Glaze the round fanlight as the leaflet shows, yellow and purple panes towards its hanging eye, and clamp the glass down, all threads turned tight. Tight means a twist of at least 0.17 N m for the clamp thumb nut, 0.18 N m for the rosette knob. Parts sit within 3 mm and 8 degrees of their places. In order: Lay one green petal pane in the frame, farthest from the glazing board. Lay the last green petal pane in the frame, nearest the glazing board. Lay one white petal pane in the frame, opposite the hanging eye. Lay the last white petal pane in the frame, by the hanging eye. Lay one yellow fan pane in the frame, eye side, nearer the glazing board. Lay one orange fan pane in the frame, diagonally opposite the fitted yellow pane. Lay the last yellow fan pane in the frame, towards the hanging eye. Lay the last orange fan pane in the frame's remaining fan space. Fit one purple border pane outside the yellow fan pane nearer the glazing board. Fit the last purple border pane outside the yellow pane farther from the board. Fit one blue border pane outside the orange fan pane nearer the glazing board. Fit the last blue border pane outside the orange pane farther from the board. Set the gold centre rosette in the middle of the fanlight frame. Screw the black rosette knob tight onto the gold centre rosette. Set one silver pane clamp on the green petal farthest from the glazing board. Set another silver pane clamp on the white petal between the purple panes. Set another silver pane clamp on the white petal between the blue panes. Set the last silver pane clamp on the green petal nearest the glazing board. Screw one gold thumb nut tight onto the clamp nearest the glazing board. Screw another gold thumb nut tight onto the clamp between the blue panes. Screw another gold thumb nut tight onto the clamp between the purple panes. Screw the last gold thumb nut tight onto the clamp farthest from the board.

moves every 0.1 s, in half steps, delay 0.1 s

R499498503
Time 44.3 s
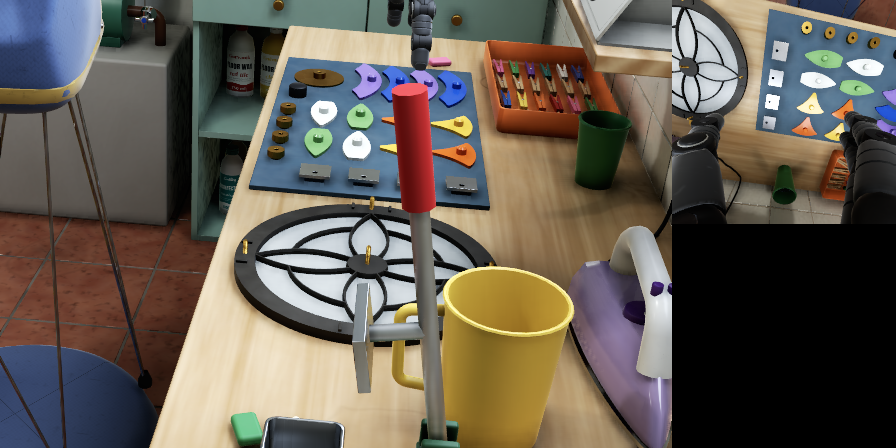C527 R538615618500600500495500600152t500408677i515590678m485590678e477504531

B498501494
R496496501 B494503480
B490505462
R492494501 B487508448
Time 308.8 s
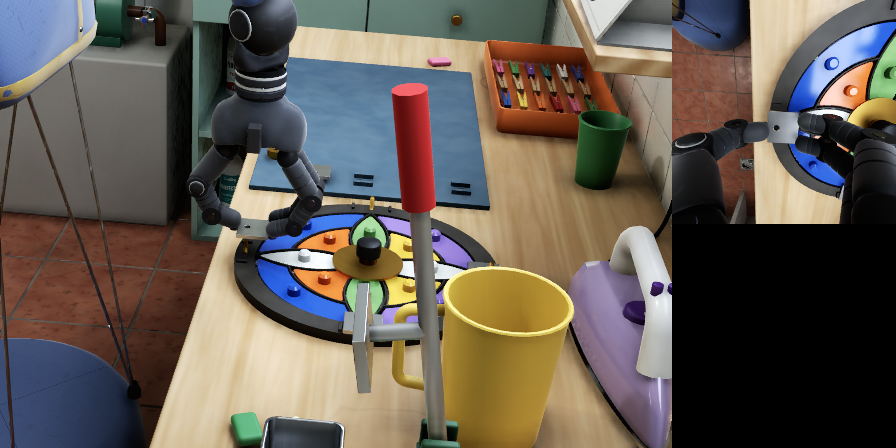C527 R489660552500600500600500493031t500471659i515525660m485525660e407548488

hold
hold
hold
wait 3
R499498503
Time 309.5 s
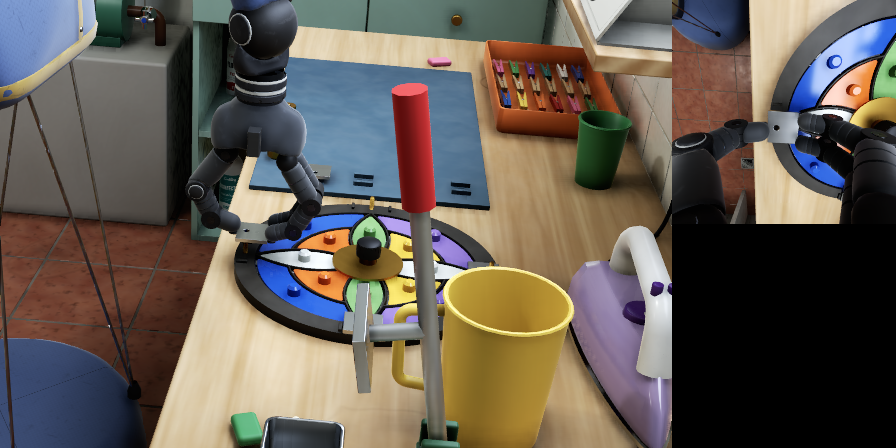C527 R489660552500600500600500493031t500471659i515525660m485525660e407548488

R498500501
R498502501
R497504499
R500504500
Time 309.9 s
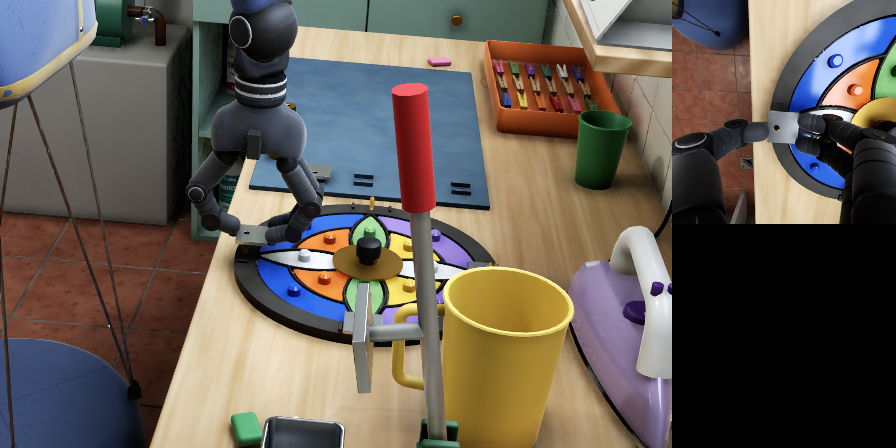C527 R489661552500600500600500493031t500471659i515525660m485525660e407549488

R498504501
R499504503
R499504503
hold
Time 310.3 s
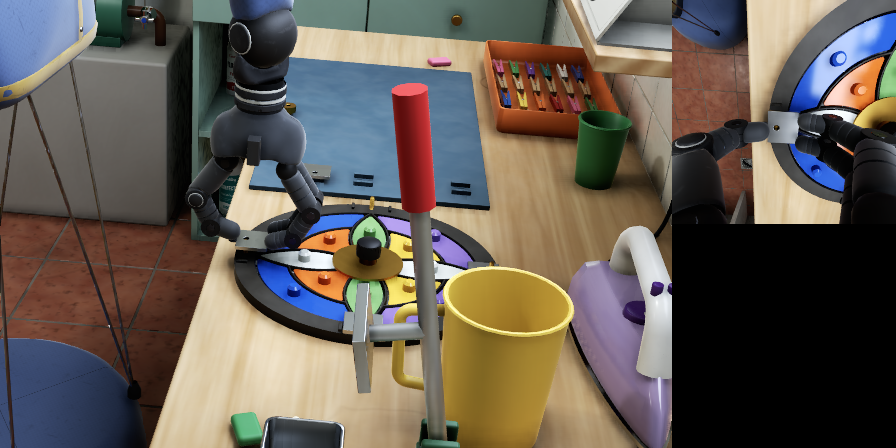C527 R489663551500600500600500493031t500471659i515525660m485525660e407550488

hold
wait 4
R499500503
R499506503
R499510503
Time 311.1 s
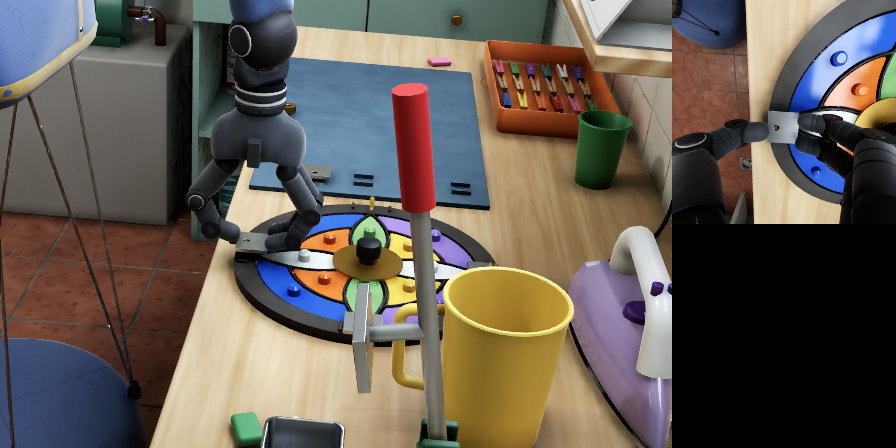C527 R489664551500600500600500493031t500471659i515525660m485525660e408550488

R499512503
R499510503
R498506501
hold
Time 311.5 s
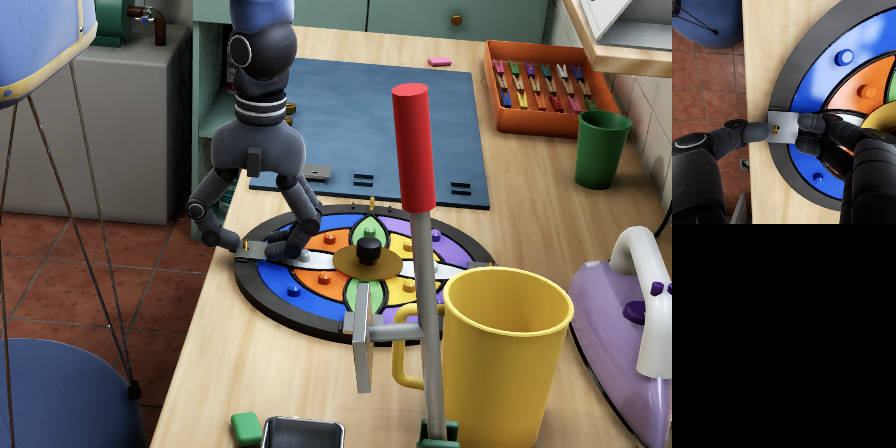C527 R489667551500600500600500493031t500471659i515525660m485525660e408551488

hold
Rt500505498i500496498m500496499
Rt500502500i500499500m500499500
Rt500499500i500501500m500501500
Rt500498500i500502500m500502500
Rt500496500i500504500m500504500
Rt500495500i500505500m500505500
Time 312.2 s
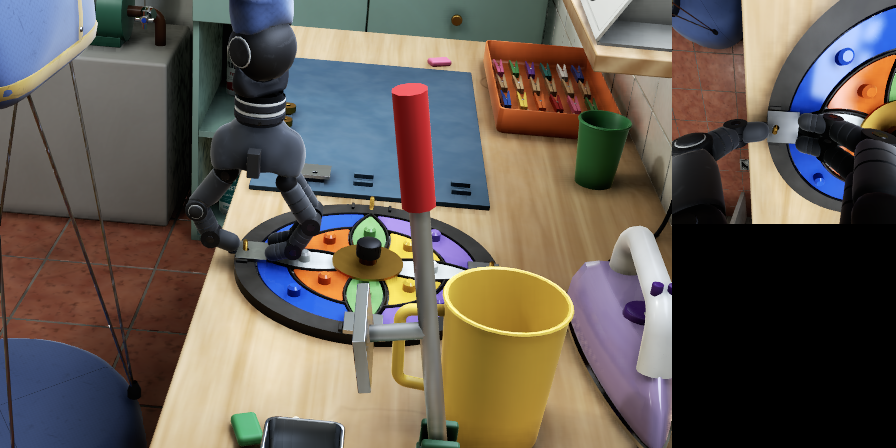C527 R489667551500600500600500493033t500470659i515526660m485526660e408551488

Rt500497500
Rt500499500i500503500m500503500
hold
hold
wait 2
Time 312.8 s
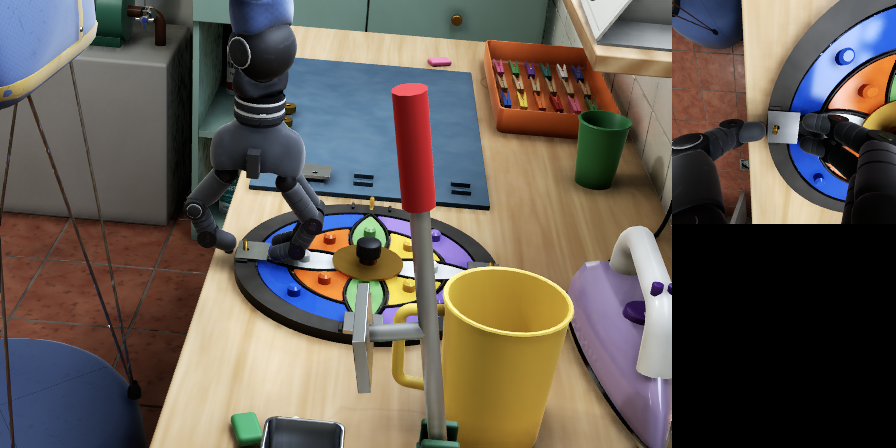C527 R489667551500600500600500493041t500467659i515531660m485531660e408551488

R499488503
R499474503
R498456505500498500500e489482500
R501446513500492500500
R509446535500476500500
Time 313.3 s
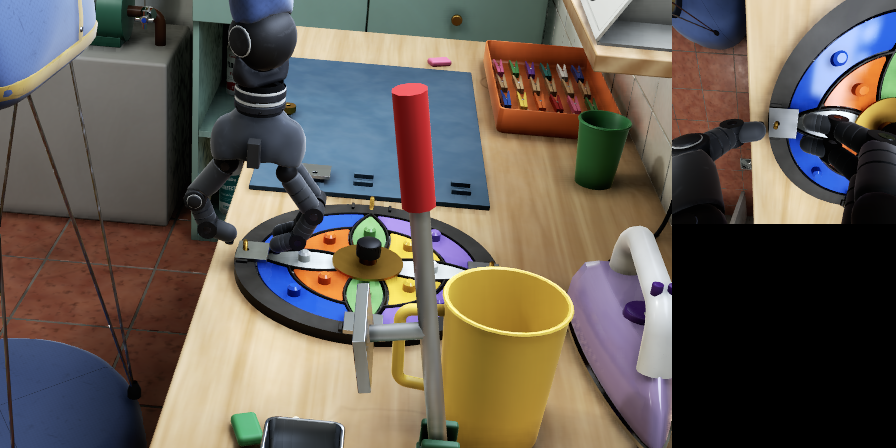C527 R489662551500600500600500493041t500467659i515531660m485531660e407549488

R518456560500458500500
R527470589500438500500e572462533
R532480610500422500500e593458546
R534488619501416502500e603464554
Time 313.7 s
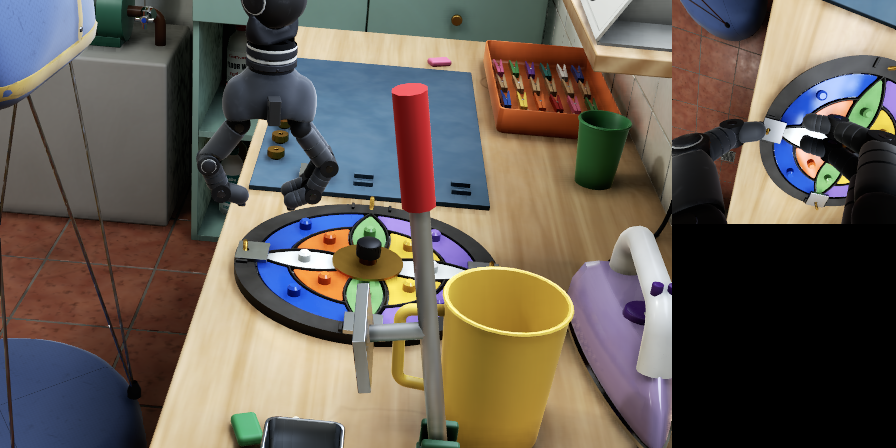C527 R493653563501600500597499523041t500467659i515531660m485531660e416542493

R535492622501412502500e605472558
R536498620502412499500e601476564
R535504620502414499500e600482567
R533510617502416499500e595484569
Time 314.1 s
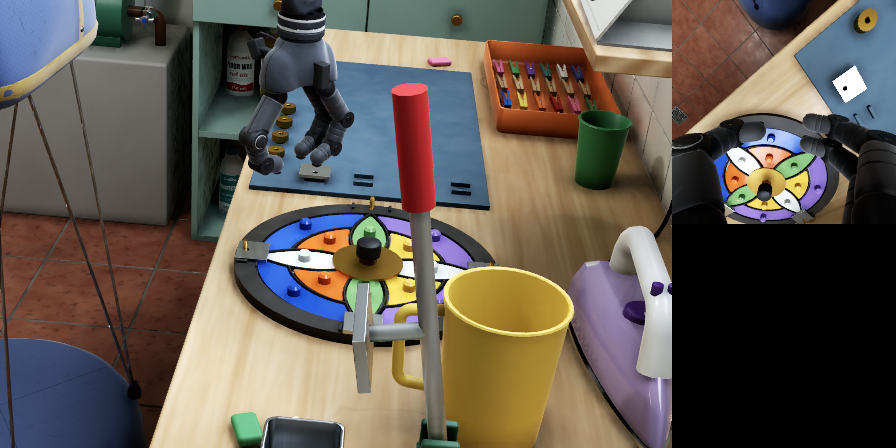C527 R500652588500600499565501576041t500467659i515531660m485531660e440534507

R531514607502424499500e584492565
R524522581502442499500e564504550
R514528555502462499500
R504526524502482499500
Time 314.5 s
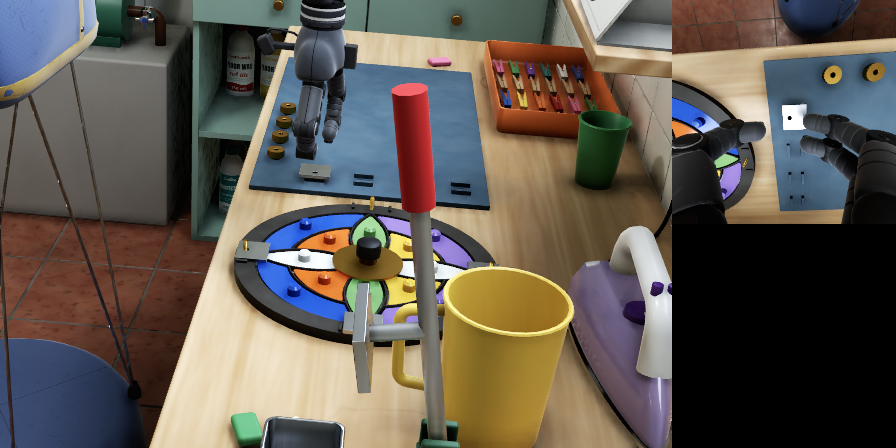C527 R507656610500600499516501599041t500467659i515531660m485531660e459531522

R501518506
R498508501
hold
hold
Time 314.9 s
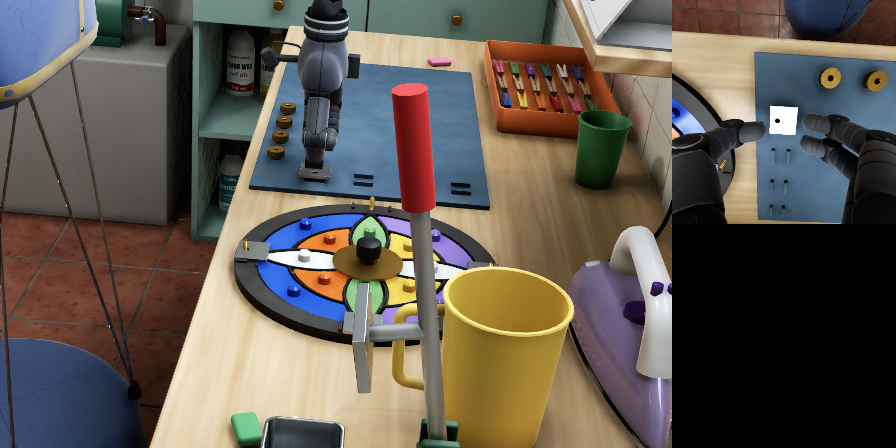C527 R508660613500600500508500600041t500467659i515531660m485531660e463533524

R499498503
hold
hold
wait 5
R499502503
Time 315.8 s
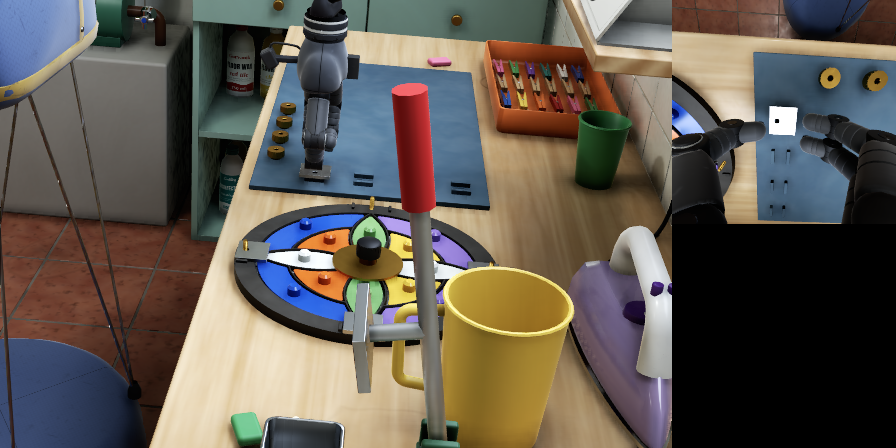C527 R508660613500600500508500600041t500467659i515531660m485531660e463534524

R499506503
R498512501
R498516501
R498516501
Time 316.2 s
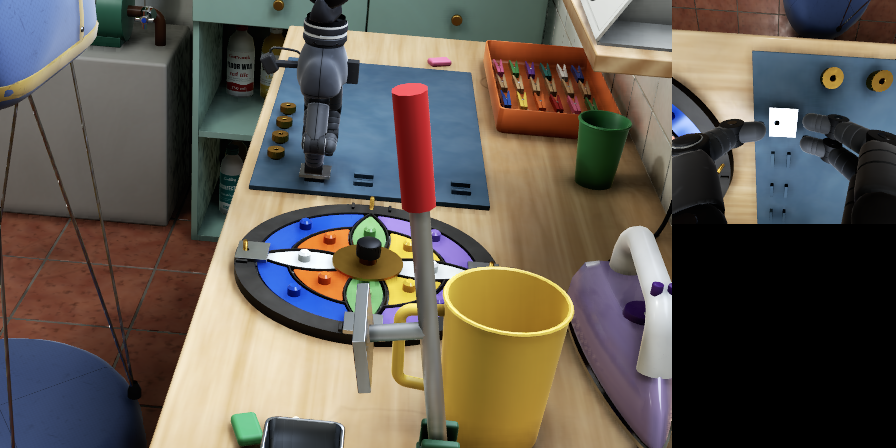C527 R508663613500600500508500600041t500467659i515531660m485531660e463535524

R499512503
R499508503
R499504503
hold
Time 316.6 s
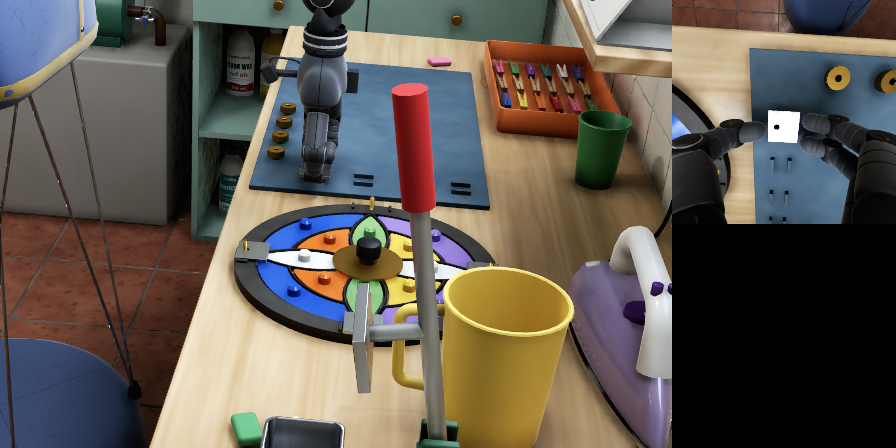C527 R508666613500600500508500600041t500467659i515531660m485531660e464537524

hold
Rt500507500i500495500m500495500
hold
Rm500495500
Rt500498500i500495500m500495500
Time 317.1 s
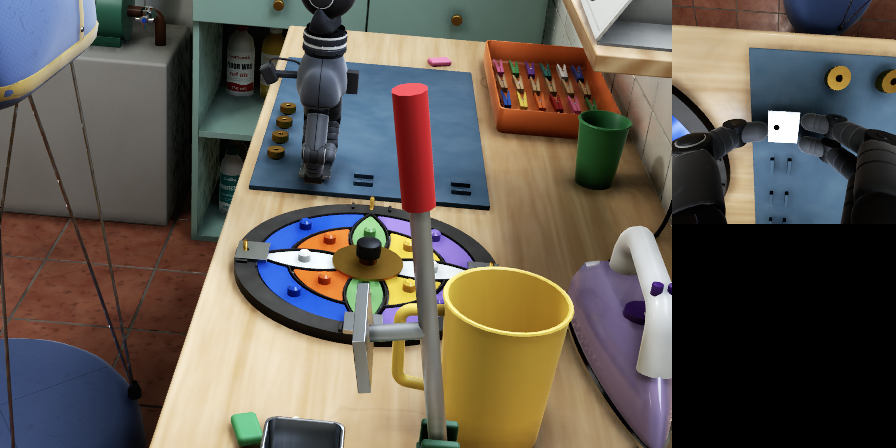C527 R508666613500600500508500600034t500472659i515528660m485528660e464537524

Rt500497499i500500501m500499500
Rt500500498i500499499m500499499
Rt500505498i500497499m500497499
Rt500507498i500495498m500495498
